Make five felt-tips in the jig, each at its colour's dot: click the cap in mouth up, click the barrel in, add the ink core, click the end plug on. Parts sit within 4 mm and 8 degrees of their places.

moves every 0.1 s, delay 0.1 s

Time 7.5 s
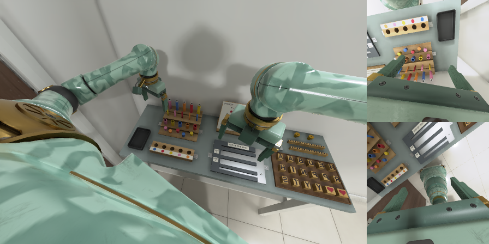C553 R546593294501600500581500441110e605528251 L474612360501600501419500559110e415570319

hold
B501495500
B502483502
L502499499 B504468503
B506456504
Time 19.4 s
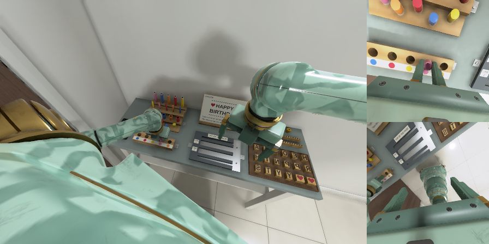C553 R546592294501600500581499441110e605528251 L476662344505598519597500474020e415596292

hold
L500496499
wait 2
L500496499500500500513
hold
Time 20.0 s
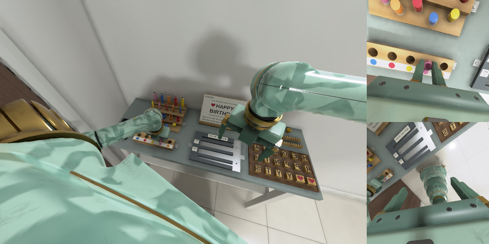C553 R546592294501600500581499441110e605528251 L476662344505598518597500474020e415596292

hold
hold
L499497500
L499490499
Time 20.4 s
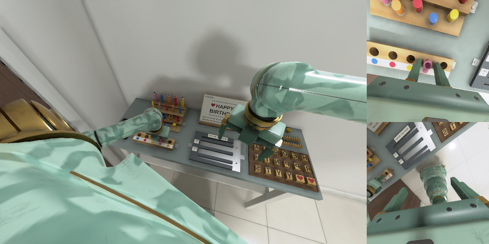C553 R546592294501600500581499441110e605528251 L476661344505598518597500474033e415596292

L499483502
L498477507
L496480518
L493490530e505495514
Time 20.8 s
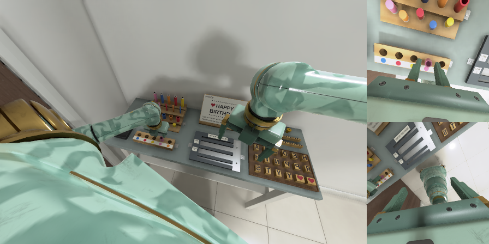C553 R546592294501600500581500441110e605528251 L476653346505598518596500474033e413593295

L490497541e510497516
L488499546e513497519
L487499550500499500500e516497521
L487499551e520497522
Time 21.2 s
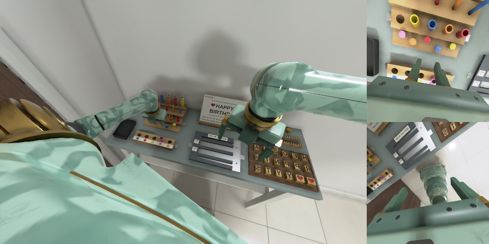C553 R546593294501600500581499441110e605528251 L471652365505598518597500474033e417591302

L488499547e521497521
L489499542
L491503533
L495510521
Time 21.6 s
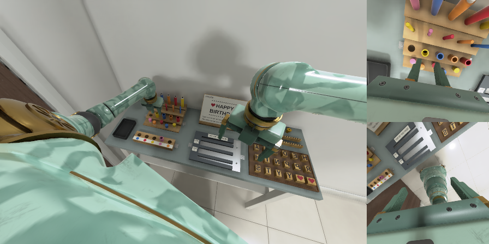C553 R546592294501600500581499441110e605528251 L466652385505598517597499475033e428589313

L497512510
hold
L500501500
hold
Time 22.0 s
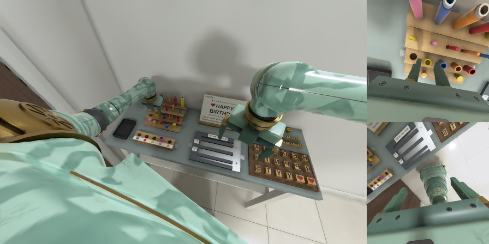C553 R546592294501600500581499441110e605528251 L465655388505598517597500475033e430589314

hold
hold
L500506499
L500512499
L500515500
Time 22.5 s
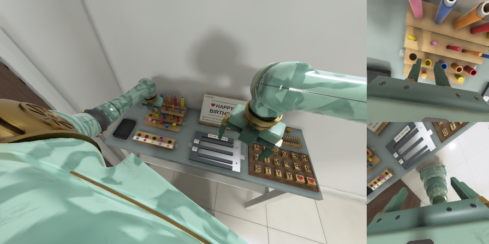C553 R546592294501600500581499441110e605528251 L465657388505598518597500475033e431589314

L500513500
L501507500
L500502500
hold
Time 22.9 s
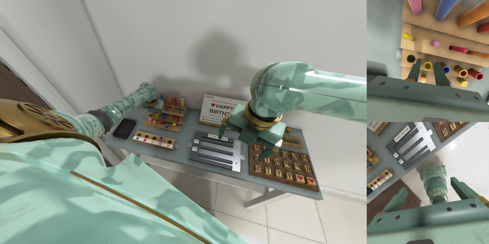C553 R546592294501600500581499441110e605528251 L465662388505598518597500475033e433591314

L500499499500500500467
L500499500
hold
hold
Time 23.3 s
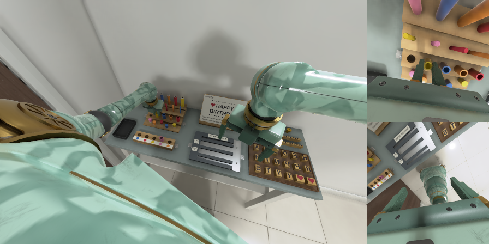C553 R546592294501600500581499441110e605528251 L465662388505598518597500475020e433591314

L500498499
L500493499
L500486499
L500476497
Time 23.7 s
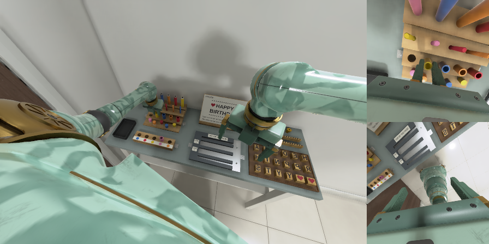C553 R546592294501600500581499441110e605528251 L465660388505598518597500475020e433590314

L500471493
L500477480
L500486468
L500495457e472501478
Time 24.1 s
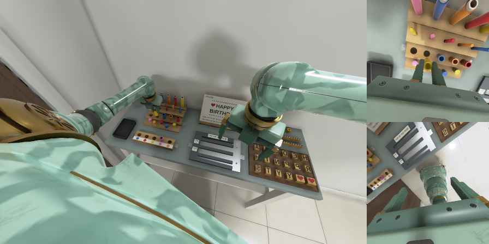C553 R546592294501600500581499441110e605528251 L465649382505598518597500475020e425588312

L500499451e473501475
L500500448
L501501448
L501503453498500500500
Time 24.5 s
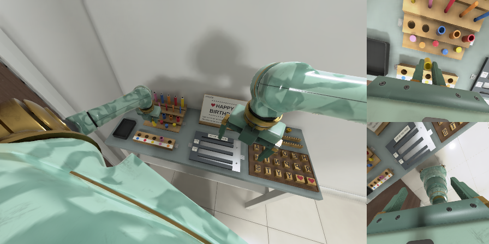C553 R546593294501600500581500441110e605528251 L465649362505598519597500474020e413588302

L500505462e487499482
L500510475
L500514487
L500511494
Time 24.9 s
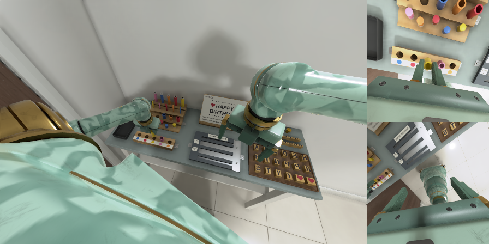C553 R546593294501600500581500441110e605528251 L465652348505598517597500475020e407587295

hold
hold
hold
L500500500
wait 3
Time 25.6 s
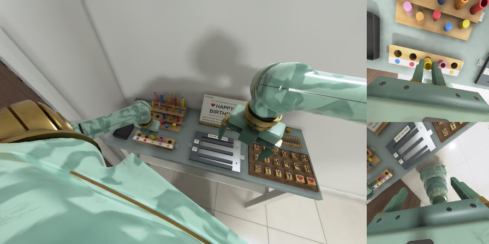C553 R546593294501600500581499441110e605528251 L465654347505598517597500474020e407588293

L500505500
L500511500
L500515500
L500517499
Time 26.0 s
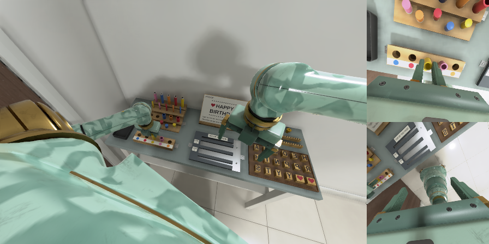C553 R546593294501600500581499441110e605528251 L465657347505598517597500474020e408589293

L500517499
L500515500
L500512499
hold
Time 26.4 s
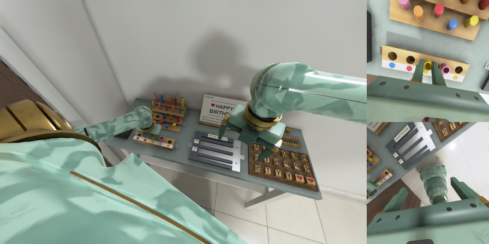C553 R546593294501600500581500441110e605528252 L465662348505598518597500475020e409592293

hold
hold
L500507499e503505496
L500504499
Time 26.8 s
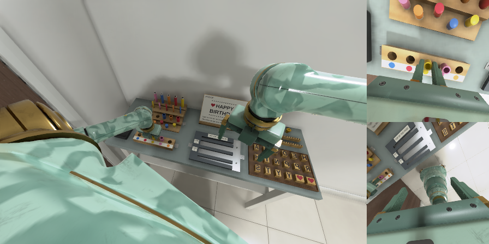C553 R546593294501600500581500441110e605528252 L465662348505598518597500475020e410592292

L500500499
L500497499
hold
hold
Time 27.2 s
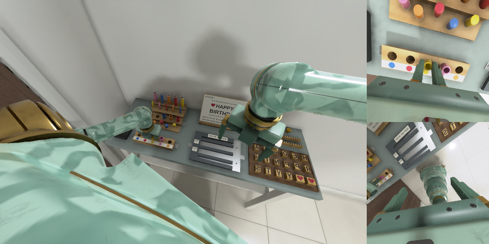C553 R546593294501600500581499441110e605528251 L465662347505598517597500475020e409592291

L500496500500500500513
hold
hold
hold
L500499499
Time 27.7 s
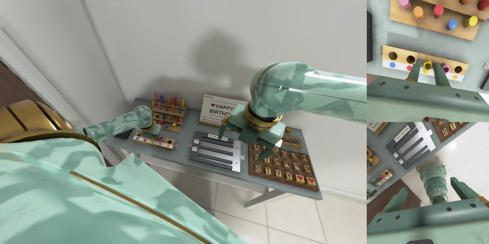C553 R546593294501600500581500441110e605528251 L465661347505598518597500475033e409591292

L500493499
L500485500
L502479506
L504478515
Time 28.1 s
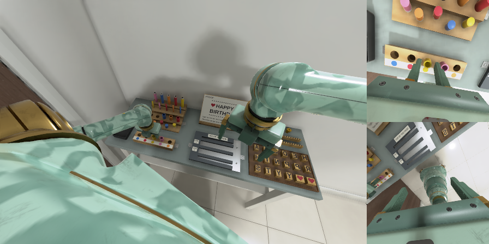C553 R546593294501600500581499441110e605528251 L466658347505598517597500475033e408590292

L508485529e514502519
L511495542e526508522
L513499549e534508526
L514499552e538506528
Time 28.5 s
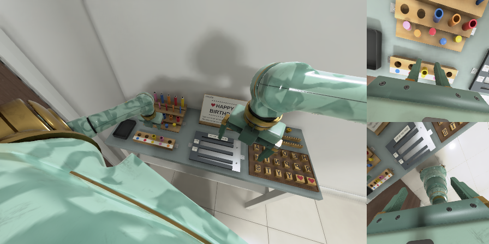C553 R546592294501600500581499441110e605528251 L469652359505598517597500475033e414590300

L514499550
L512500544
L508506532
L505512519
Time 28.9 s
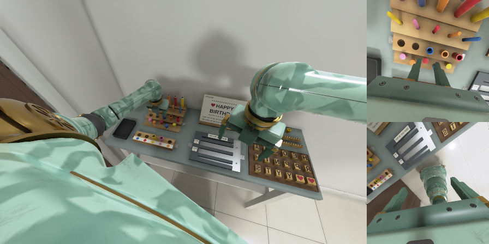C553 R546593294501600500581499441110e605528251 L475652382505599516597499475033e433591314

L502509508
L500504502
hold
L500500499501500500500
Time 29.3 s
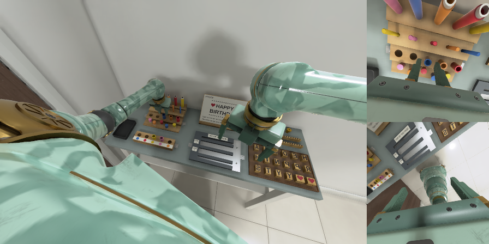C553 R546593294501600500581499441110e605528251 L476655385505598517597500475033e436591315

hold
hold
L500506500
L500512500
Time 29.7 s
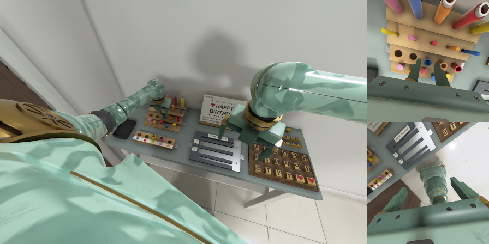C553 R546593294501600500581499441110e605528251 L476655385505598517597500475033e435591315

L500514500
L500512500
L500507499
hold
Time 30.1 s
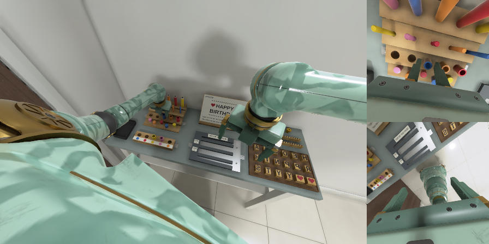C553 R546593294501600500581499441110e605528251 L476661385505598517597500475033e438592314

hold
L500499500500501500467
hold
hold
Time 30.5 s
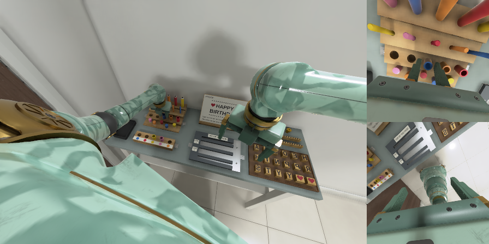C553 R546593294501600500581499441110e605528251 L476662385505598517597500474028e438592314

hold
L500498499
L500493500
L500485500
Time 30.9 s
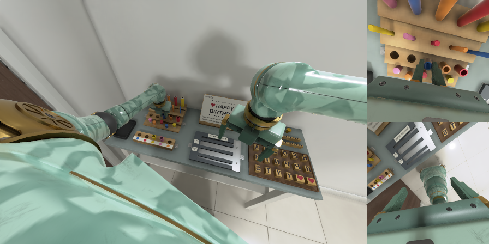C553 R546593294501600500581499441110e605528251 L476661385505598517596500474020e437592314

L497475497
L493470492
L483477483e472496490
L474489474
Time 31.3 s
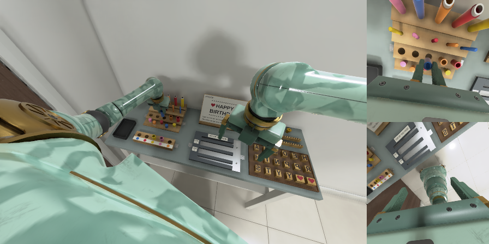C553 R546593294501600500581500441110e605528251 L474650383505598518596500474020e432590314

L467497466
L463500462
L462500461499499500500e455484471
L463500461e460483470
